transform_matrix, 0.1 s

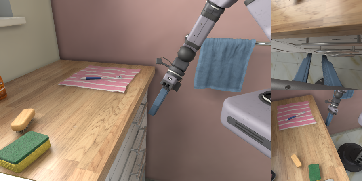R 365 285 66, -5 55 -83, 70 -58 -42, 29. Camera -248 618 478, 84 -35 -41, -38 -92 0
matrix: 0.714 0.698 -0.053 0.365 0.605 -0.577 0.548 0.285 0.353 -0.423 -0.835 0.066; gripper: 0.029

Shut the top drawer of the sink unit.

matrix: 0.714 0.698 -0.053 0.360 0.617 -0.591 0.519 0.278 0.331 -0.403 -0.853 0.111; gripper: 0.034
